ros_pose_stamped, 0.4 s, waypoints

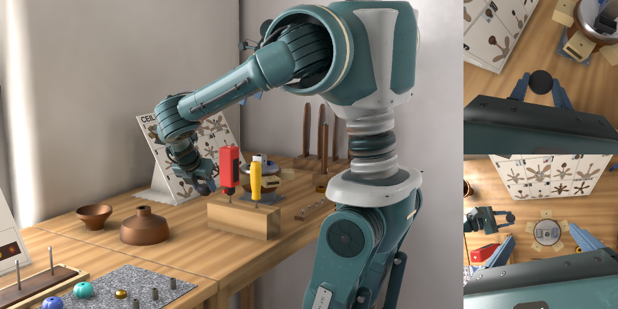R 456 -211 1102, 34 5 -94, 17 -99 0, 110. L 509 -39 857, 12 -65 -75, -98 -18 0, 44. Base. Camera -518 1308 1358, 55 -80 -23, -82 -56 -1
right_pose: {position: {x: 0.4564, y: -0.2107, z: 1.1025}, orientation: {x: -0.981, y: -0.083, z: -0.173, w: 0.013}}
right_gripper: {position: 0.1100}
left_pose: {position: {x: 0.5088, y: -0.0392, z: 0.8573}, orientation: {x: 0.717, y: -0.601, z: 0.272, w: 0.227}}
left_gripper: {position: 0.0438}
base: {forward: 0.0000, left: 0.0000, turn_left: 0.000}

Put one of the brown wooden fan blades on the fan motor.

right_pose: {position: {x: 0.4565, y: -0.2108, z: 1.1024}, orientation: {x: -0.981, y: -0.083, z: -0.173, w: 0.012}}
left_pose: {position: {x: 0.4889, y: 0.0308, z: 0.9792}, orientation: {x: 0.717, y: -0.600, z: 0.273, w: 0.226}}
left_gripper: {position: 0.0340}
